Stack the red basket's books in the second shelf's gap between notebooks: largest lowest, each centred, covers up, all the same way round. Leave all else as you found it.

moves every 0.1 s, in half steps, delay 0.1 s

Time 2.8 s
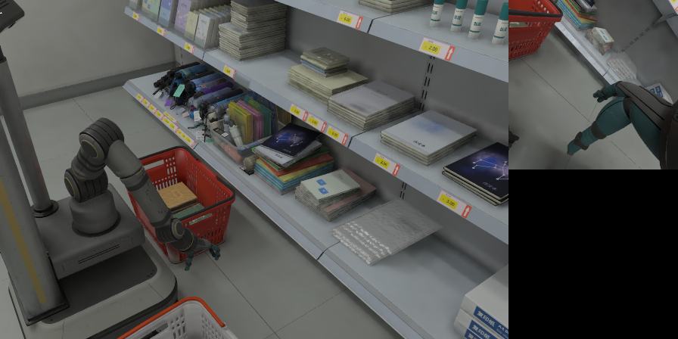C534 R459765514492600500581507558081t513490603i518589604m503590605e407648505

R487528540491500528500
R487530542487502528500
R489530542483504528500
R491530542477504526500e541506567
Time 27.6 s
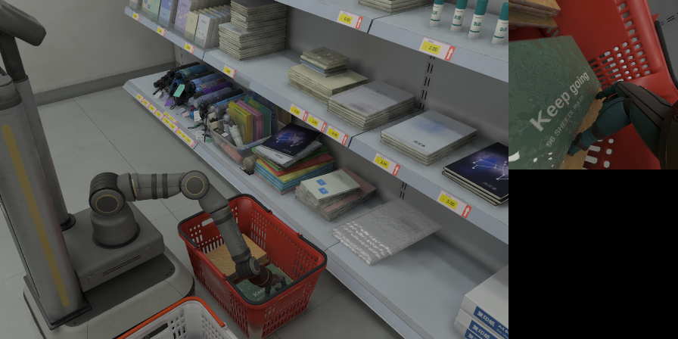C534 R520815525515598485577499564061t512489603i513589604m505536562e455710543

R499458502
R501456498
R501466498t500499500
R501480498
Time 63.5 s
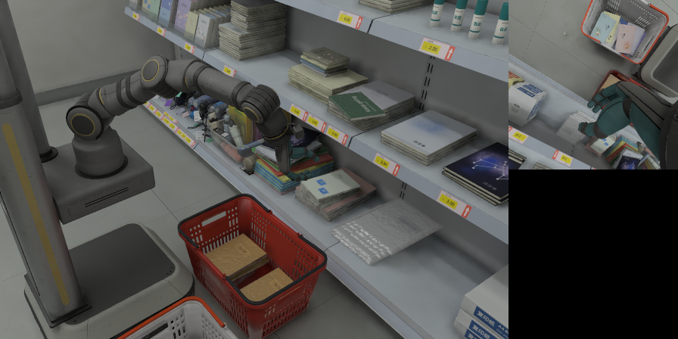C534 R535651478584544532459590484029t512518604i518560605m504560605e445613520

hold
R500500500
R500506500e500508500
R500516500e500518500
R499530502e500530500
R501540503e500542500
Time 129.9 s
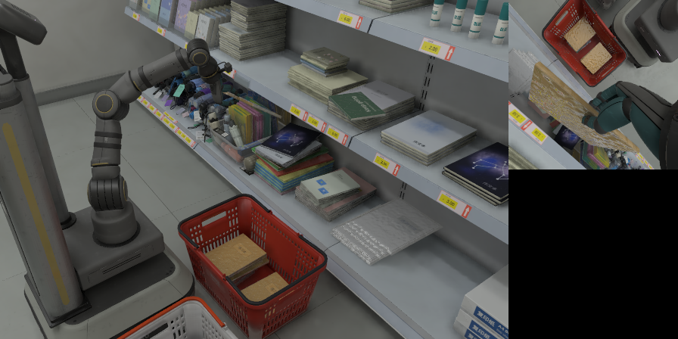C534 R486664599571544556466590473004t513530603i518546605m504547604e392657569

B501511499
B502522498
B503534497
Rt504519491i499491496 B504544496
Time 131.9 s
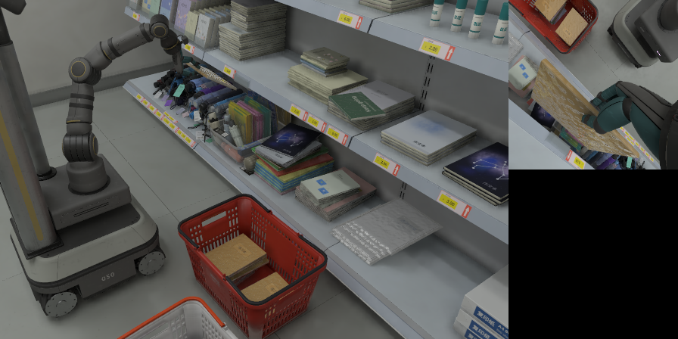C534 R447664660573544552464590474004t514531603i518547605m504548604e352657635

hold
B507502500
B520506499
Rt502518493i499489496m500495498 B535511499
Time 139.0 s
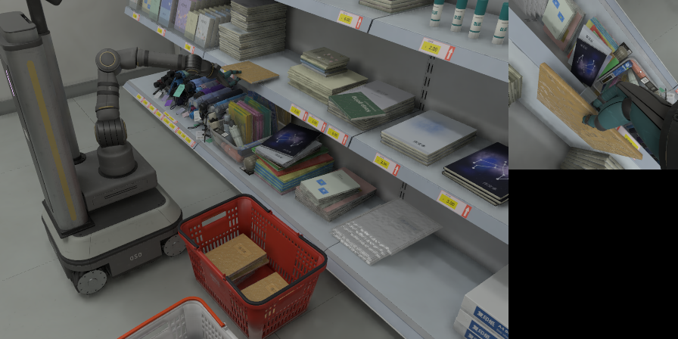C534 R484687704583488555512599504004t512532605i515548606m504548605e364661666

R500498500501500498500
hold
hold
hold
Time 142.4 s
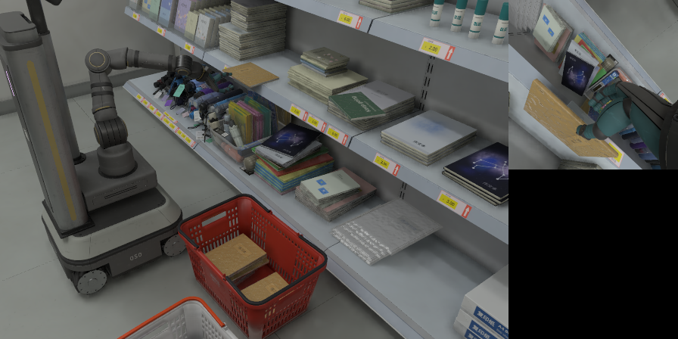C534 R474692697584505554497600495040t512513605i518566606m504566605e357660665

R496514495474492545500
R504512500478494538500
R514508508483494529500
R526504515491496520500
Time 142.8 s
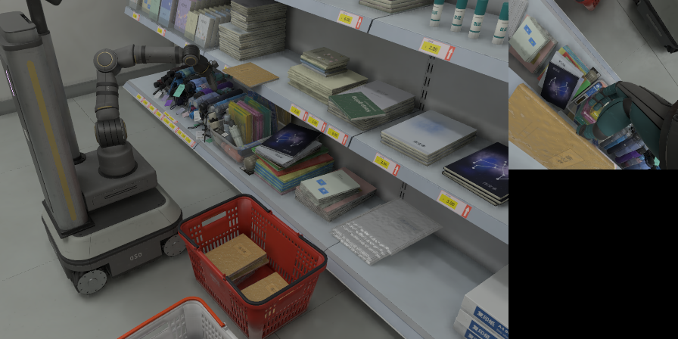C534 R474695697578530555476596482040t512513605i518566606m504566605e365661667

R534502522
R532500521
R525500517
hold
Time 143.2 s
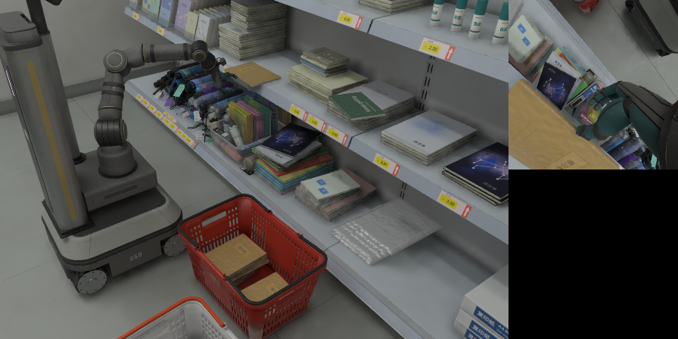C534 R479695700576534555472594480041t512512605i518566606m504566605e372663669

R505498503
R491490492
R476478482
R468454475496500502500
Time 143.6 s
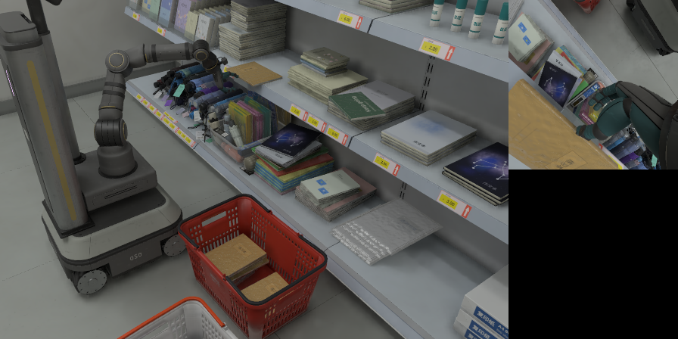C534 R477693699576534555472594480041t512513605i518566606m504566605e371662669

R469430473494500506500
R477404473491500511500
R483388474490500513500
R486380476489500515500
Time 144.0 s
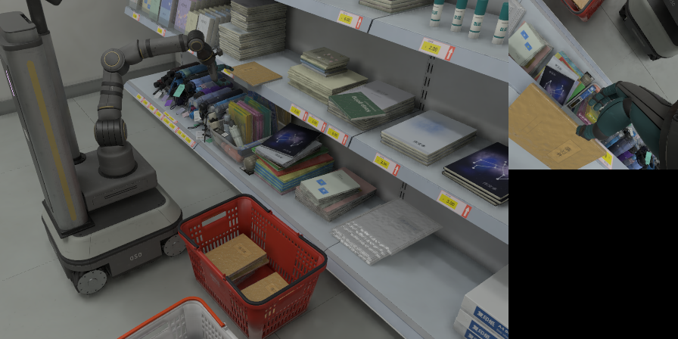C534 R474681695574540554468592476040t512513605i518566606m504566605e372660665

R488384477489500515500
R490398481492500514500
R491418483493500512500
R494446490
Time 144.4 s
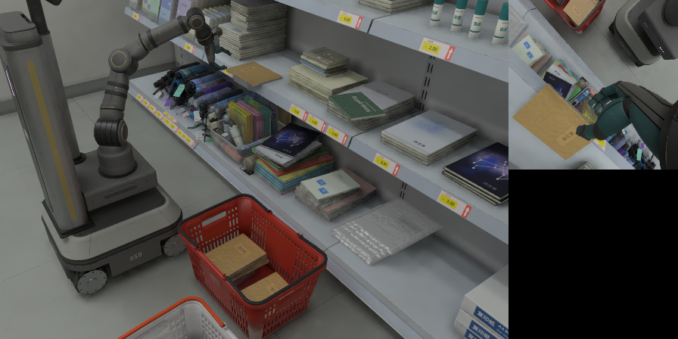C534 R472665692571548552461588472040t512513605i518566606m504566605e382658661

R497470494
R499488497499500502500
hold
hold
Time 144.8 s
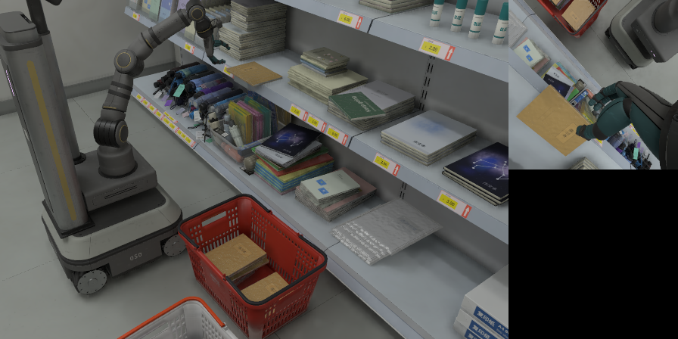C534 R471661691570550551459587471040t512513605i518566606m504566605e385658660

hold
B499500500
B492496502
B480491505
B466484508
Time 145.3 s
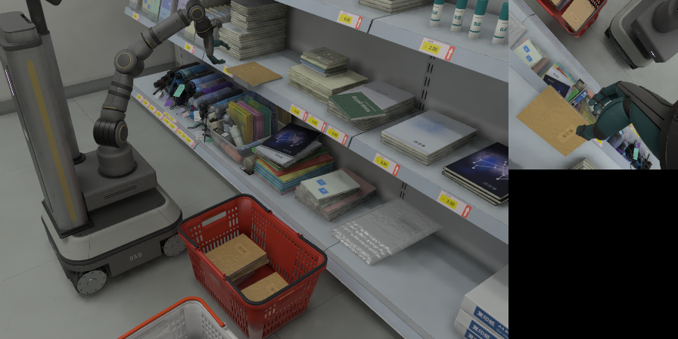C534 R470662690570550551459586470040t512513605i518566606m504566605e383659657

B455479510
B449476512
B447475513
B451477512
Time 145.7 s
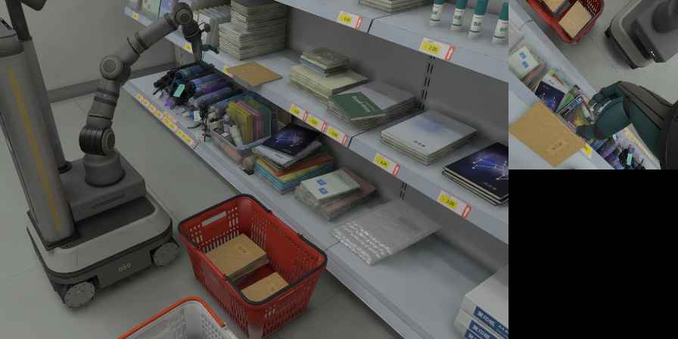C534 R455661673568550554461587469040t512513605i518566606m504566605e370658638

B458480510
B470486507
B484492504
B495495501
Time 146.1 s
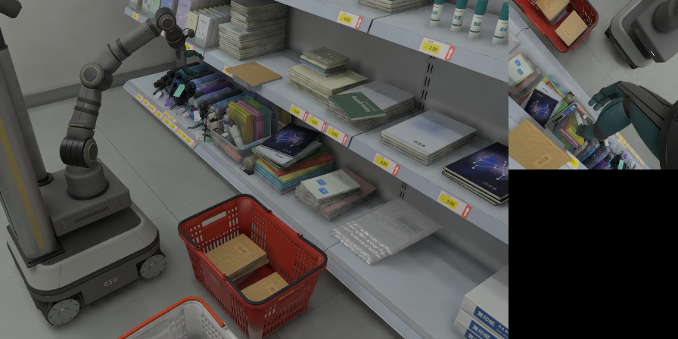C534 R447661662567550555461587468040t512513605i518566606m504566605e363658625

B500488500
B500475500
B499462500
B498452500
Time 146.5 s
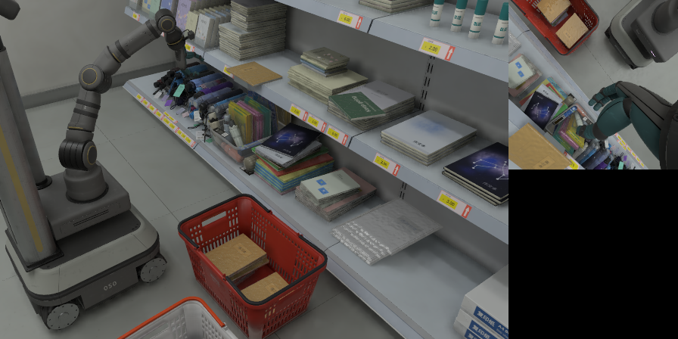C534 R452661655567550555461587468040t512513605i518566606m504566605e368658618

B497444500
B497438500
B497435500
B498434500
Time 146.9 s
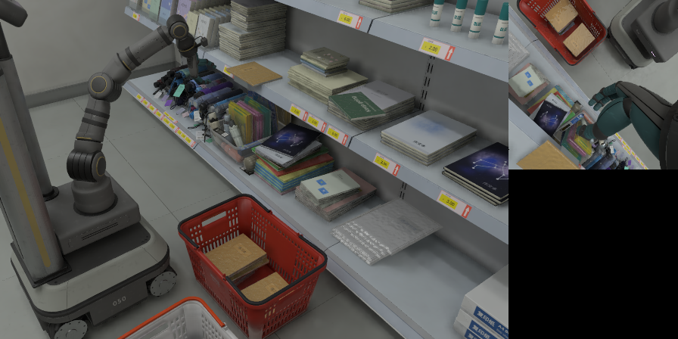C534 R467661634567550555461587468040t512513605i518566606m504566605e383658598

B498436500
B498441500
B498449500
B498458501
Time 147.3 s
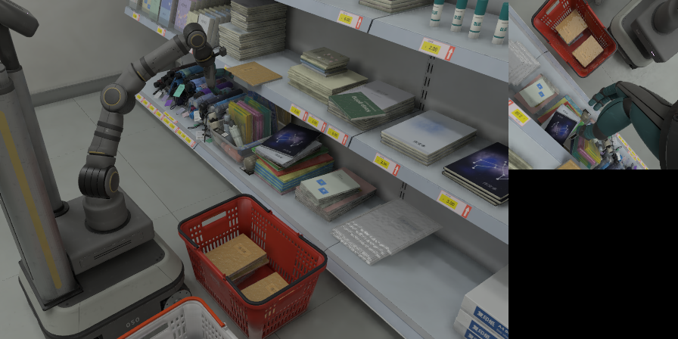C534 R481661616567550555461587468040t512513605i518566606m504566605e398658578

B499468501
B499481500
hold
hold
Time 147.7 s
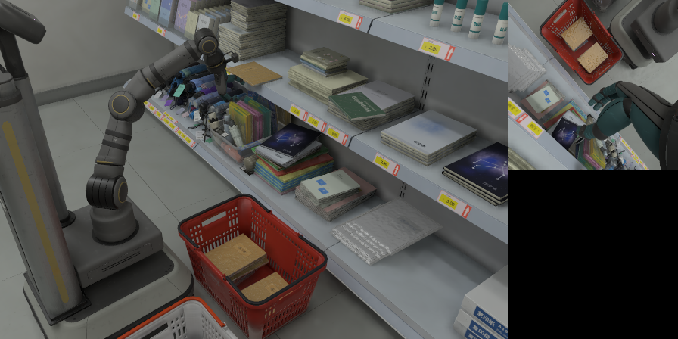C534 R488661607567550555461587468040t512513605i518566606m504566605e404658570

hold
hold
R501528481508520506500
R499558461515540510500t500494500i500506500m500506500
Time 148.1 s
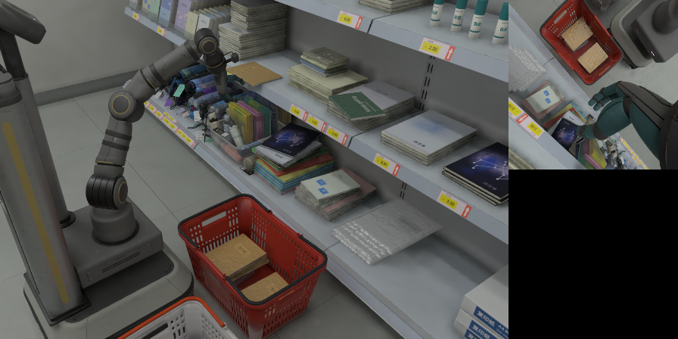C534 R488662607567550554460587470040t512513605i518566606m504566605e403658571

R499584444522556514500t500489500i500512500m500512500
R499594437524562518500t500484500i500516500m500516500
R499600432526566519500t500483499i500516499m500517500
R500602431526570519500t500487498i500512498m500513500
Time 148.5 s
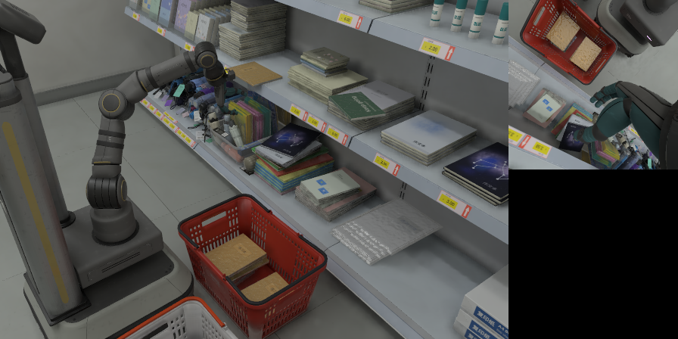C534 R488674599577550540449585491068t512499605i518580606m503580605e393658572

R500604431526572519500
R500604431526572519500
R502604429527572520500
R502604429527572520500
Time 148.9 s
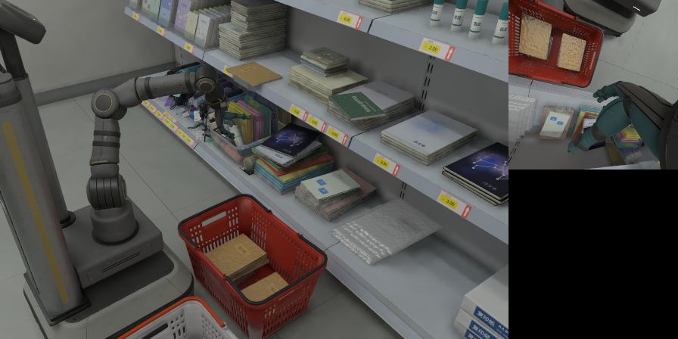C534 R488690587582554517443578525081t512490603i518589604m503590605e389660575

R503604430527572520500
R503604430526572519500
R504604428526572519500
R504604428527572518500
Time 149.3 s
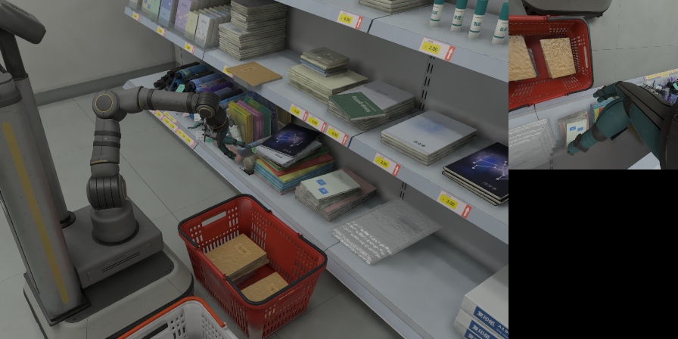C534 R489709574577564491454565561081t512490603i518589604m503590605e390662578

R504604428528572519500
R504604428528570519500
R505604427527572520500
R507604428526570519500
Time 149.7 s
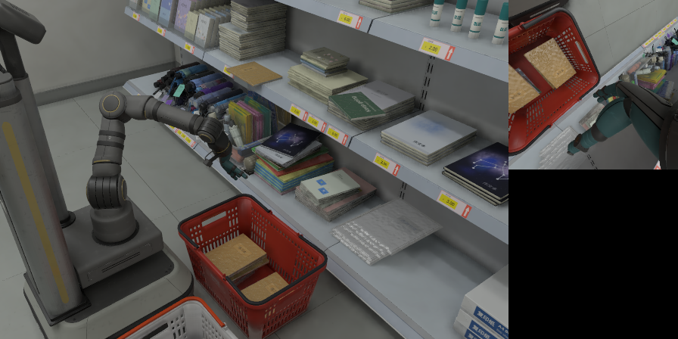C534 R489726562562574474476549584081t512490603i518589604m503590605e396664579

R508604426526572519500
R507602425528572519500
R507602425528572519500e582524492
R507602425528570519500e587530488
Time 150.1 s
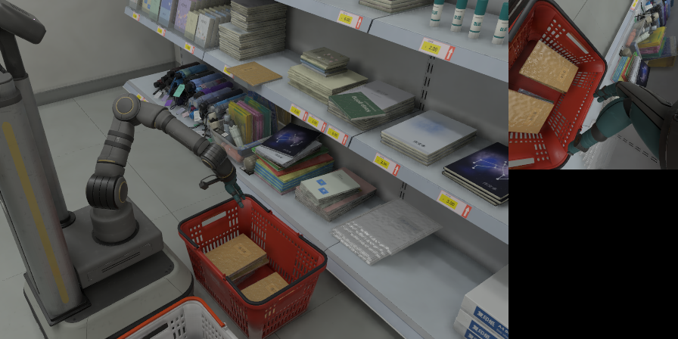C534 R490743550542584465507535593081t512490603i518589604m503590605e408666578

R507602428527568518500
R507598428527568518500
R506596430525566517500
R507590432522562517500
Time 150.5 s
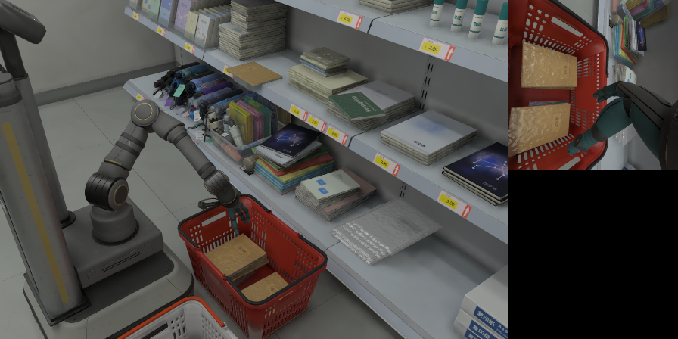C534 R490759538519592467539524589081t512490603i518589604m503590605e422672575

R503566452517544511500
R502536472510526507500
hold
hold
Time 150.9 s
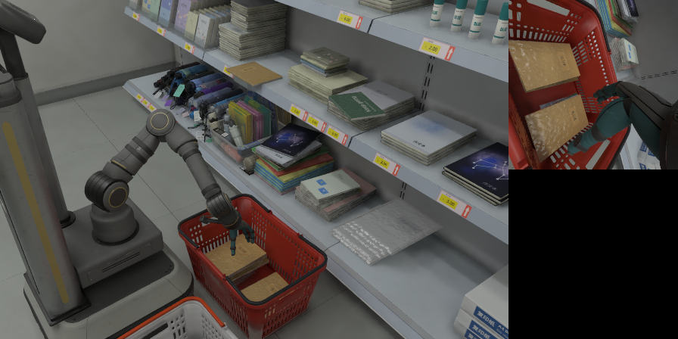C534 R491768532508595471555520581081t512490603i518589604m503590605e430676572

hold
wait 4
R517518492503504499500
R534536482505508496500
R553560470508512496500e559556472
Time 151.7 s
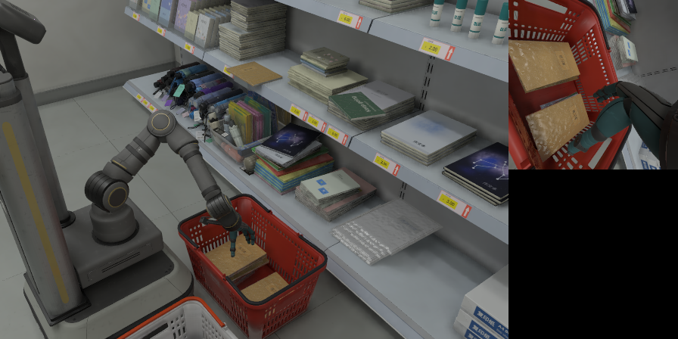C534 R493770531508595471556519580081t512490603i518589604m503590605e432678571

R566574462510514492500e569570462
R576586457511518491500
R584594453512520489500
R588598450512520489500
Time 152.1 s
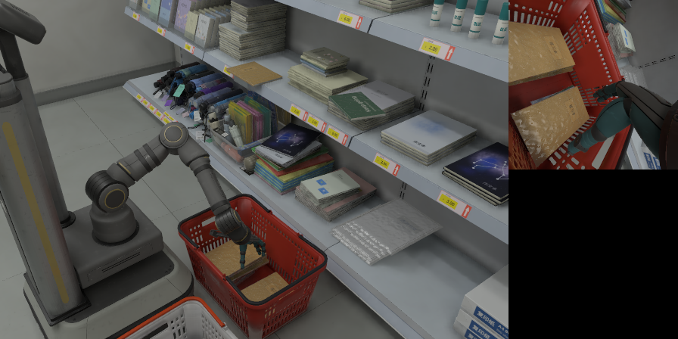C534 R502780526509596475562514577081t512490603i518589604m503590605e443690564

R588598450514520490500
R585596451514520490500
R581592453512520489500
R571580458511518491500
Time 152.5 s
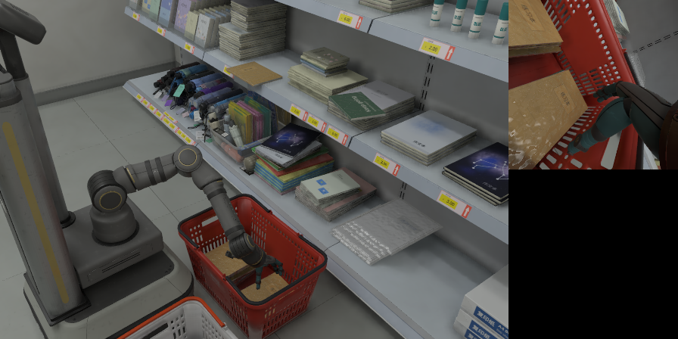C534 R518798518512598482572504569081t512490603i518589604m503590605e452704552

R558566467508516491500
R539544478
R522524488
R511508495501502498500
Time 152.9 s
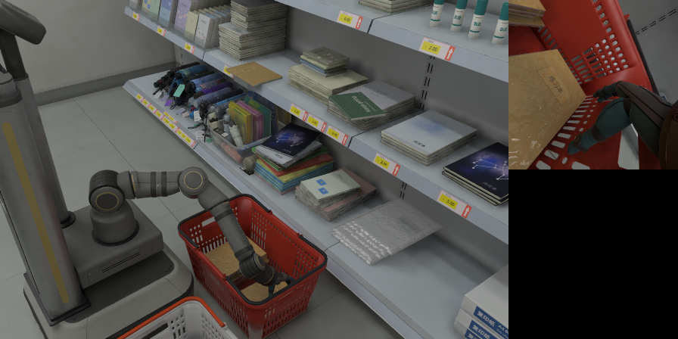C534 R525806514514598484576500565081t512490603i518589604m503590605e454713544

hold
hold
hold
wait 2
Ri499500500m500489500
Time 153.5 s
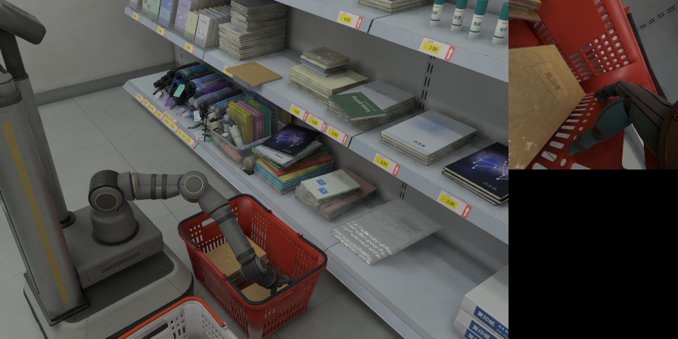C534 R526807514514598485577499564081t512490603i518589604m503589605e454714543

Ri497500500m500467492
Ri496500500m501453473
Ri496500500m502461461
Rm502481467
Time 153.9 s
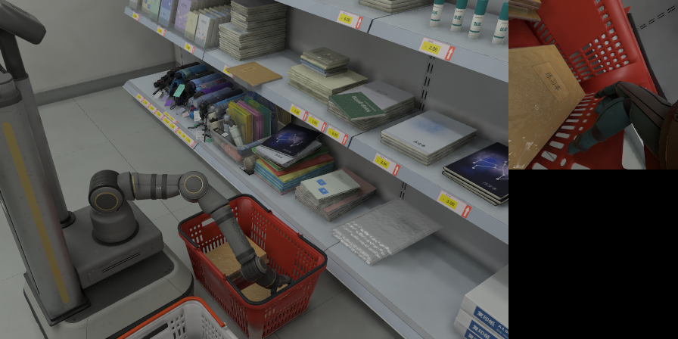C534 R526807514514598485577499564063t512490603i514590604m504542580e454714543

hold
Rm500499494
hold
R500506500
R502524497
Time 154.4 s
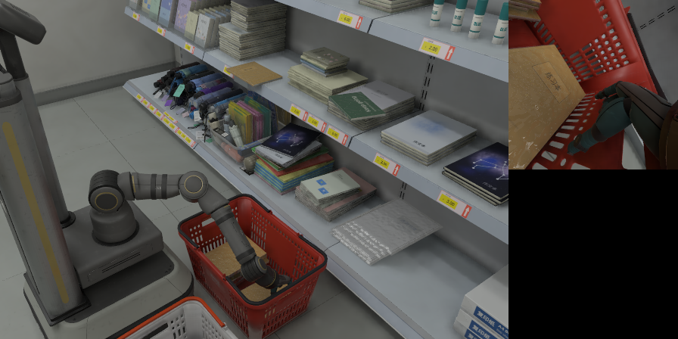C534 R526807514514598485577499564061t512490603i513590604m505537563e454714543

R503544495
R504560493
R504562493
R502556497
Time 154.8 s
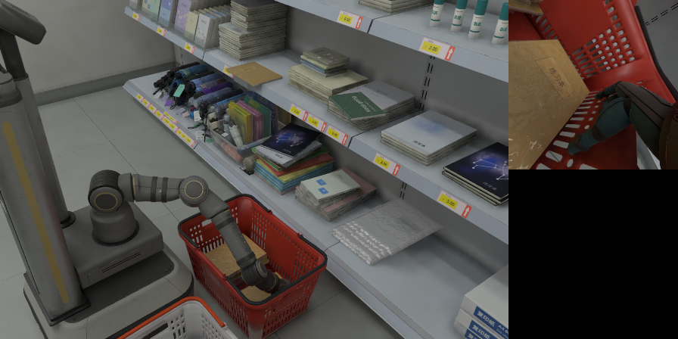C534 R526815513514598485577499564061t512490603i513590604m505537563e454720539

R499544502
R491526511
R485514519e497504522
R481504526
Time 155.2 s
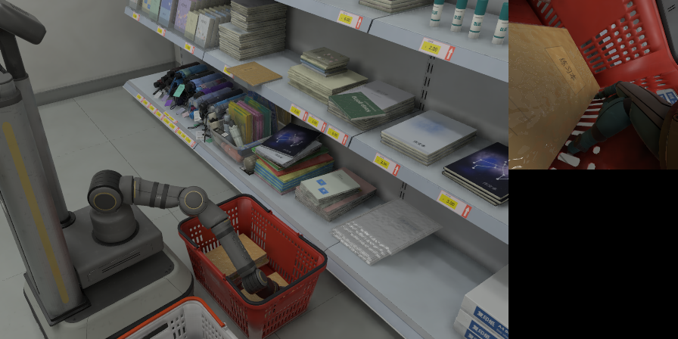C534 R526820513514598485577499564061t512490603i513590604m505537563e453724539

R478500526
R477500528t501500500i501499500
R481494526
R487482516
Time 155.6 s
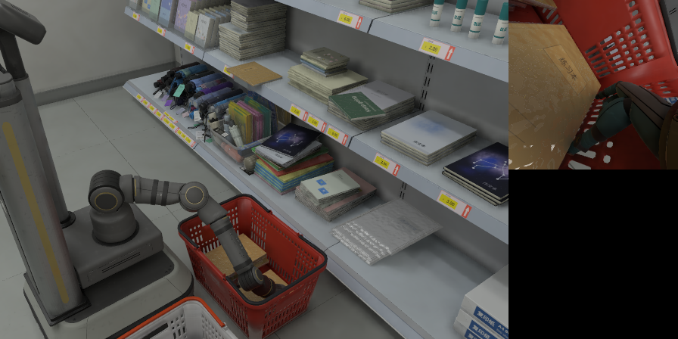C534 R522820517514598485577499564060t512490603i513589604m505537563e453722544

R496466507
R501456498t501500500
R502458497
R501472498
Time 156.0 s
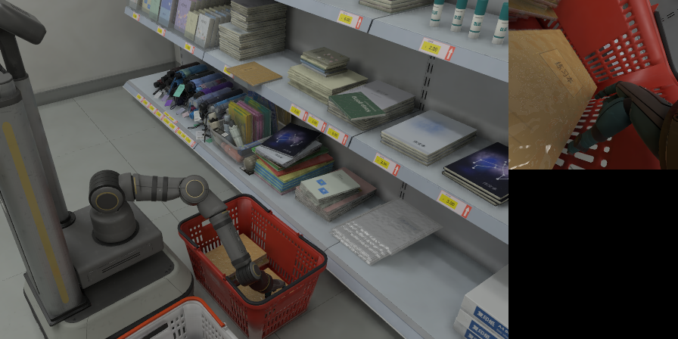C534 R522815518514598485577499564060t513490603i513589604m505537563e453717546

hold
hold
hold
hold
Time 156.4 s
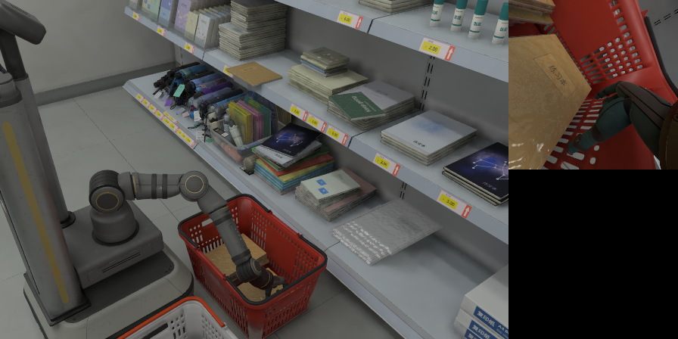C534 R522813518514598485577499564060t513490603i513589604m505537563e453716547

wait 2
Ri501501500m500501509
Ri503501500m499512528
Ri504500501m498531539
Rm499548531
Rm500537514
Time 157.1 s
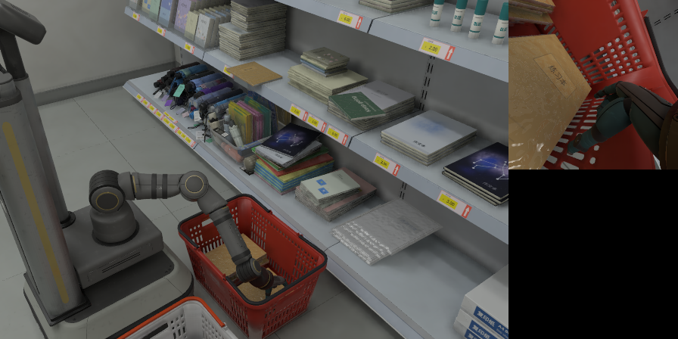C534 R522813518514598485577499564070t513490603i517590604m504555599e453716546

Rm500522501
Rm500511499
hold
hold
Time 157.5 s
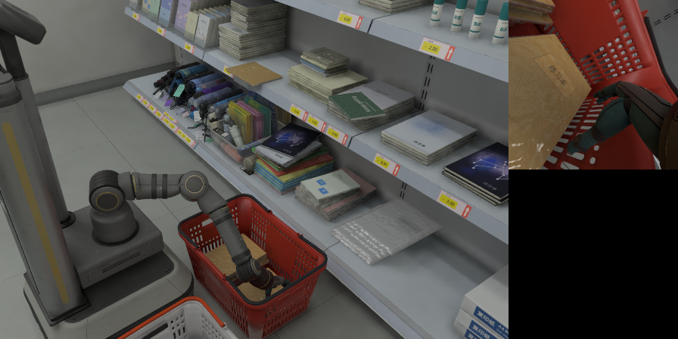C534 R522813518514598485577499564081t513490603i518589604m504588605e453716546

R487494513495476504500t500508502i500498501m500496501
R472490527490452508500t500514501i500492501m500490500
R462488539485432512500t500516501i500489501m500488500
R457488543484426513500t499512500i500488500m500489500
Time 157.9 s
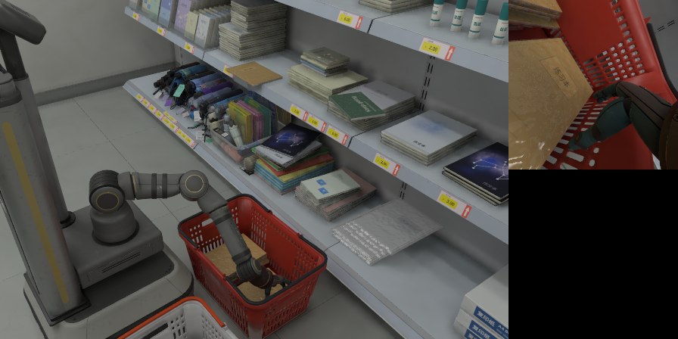C534 R519812521514598484567503574070t513499605i517583606m504582605e453715548

R455488547483422515500t499505500i500489500m500488500
R453486546483422515500t500505500i500496500m500495500e491504535
R452486547483422515500t500503500i500496500m500495500
R451486544483422515500t500503500i500499500m500499500
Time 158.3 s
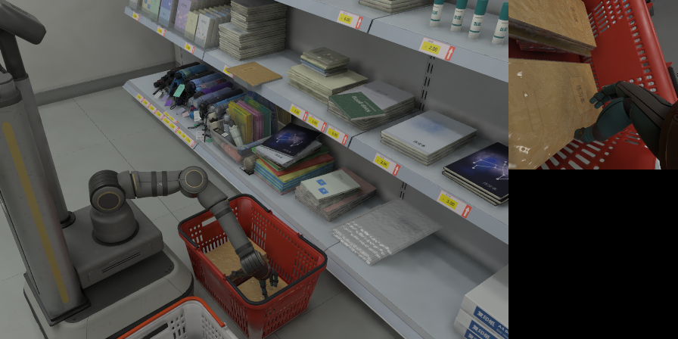C534 R511810529515597480524516596050t513509604i517572606m504571605e452715553

R451488544483422515500t500510499i500494499m500497499
R453488546483422515500t500501500i501500500m500499500
R453488546483422515500t500498500i500499500
R453486546483422515500
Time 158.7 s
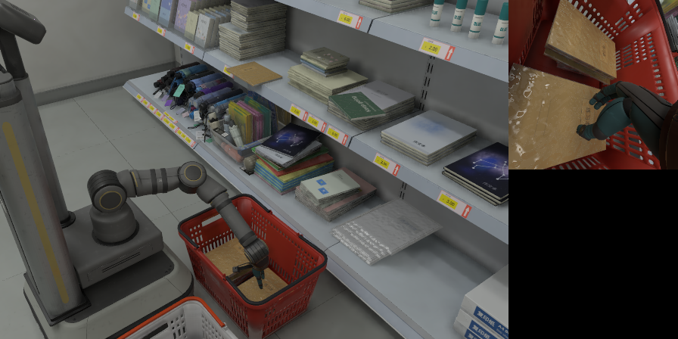C534 R504808536517596477481526595044t513512604i518569605m504569605e449715560

R453486546483422515500
R455488542484426513500
R468490529489446509500
R482494517
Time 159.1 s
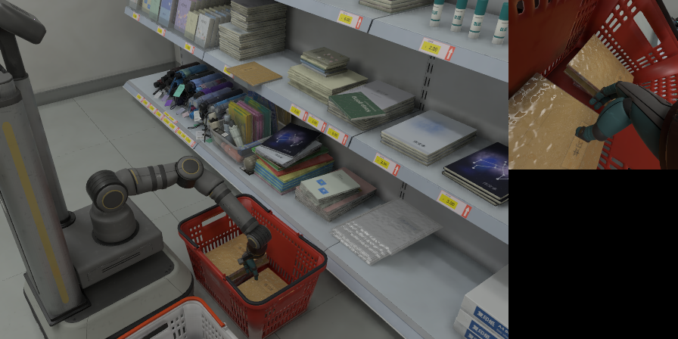C534 R497806542519595476447530579046t512510604i517569605m504569605e445715568

hold
hold
hold
hold
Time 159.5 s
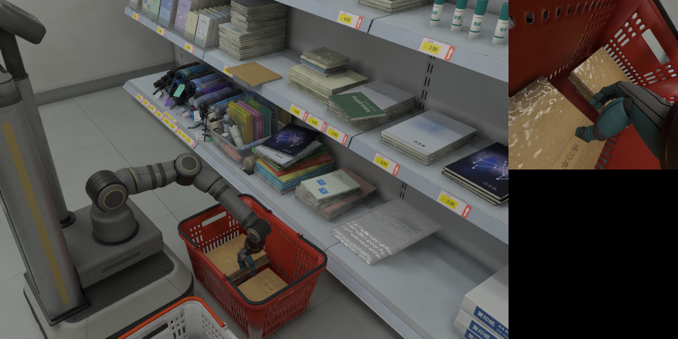C534 R496806543520595476440531574046t512510604i517569605m504569605e445715569

hold
R498520496500498500500
R496542495
R494562494495496497500
R498568496490496493500
R497562498483498486500
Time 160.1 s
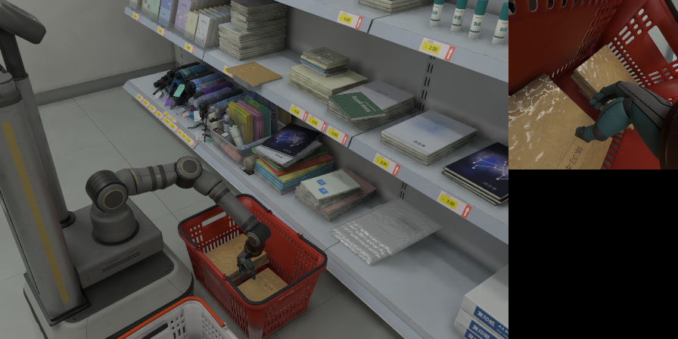C534 R495813542521594475439533572046t512510604i517569605m504569605e445719567

R498552499477498480500t500502500i500498500m500498500
R501538498469500475500t500506500i500496500e462524549
R502528497467500471500t500502500i500498500m500498500e452522557
R506518494463500468500t500501500
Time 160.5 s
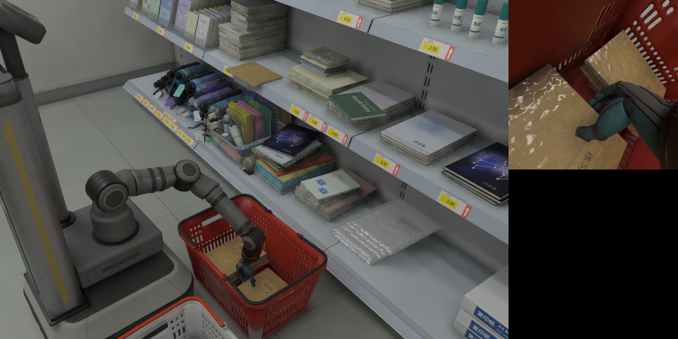C534 R496821542532587462444550566040t513514604i517566605m504567605e440723574

R506512492463500468500t501506499i500495499m500497499
R508508491462500470500t500502500i500498500m500498500
R508504488464500471500t500504500i500495500m500495500
R506496494471500476500t500503500i500496500
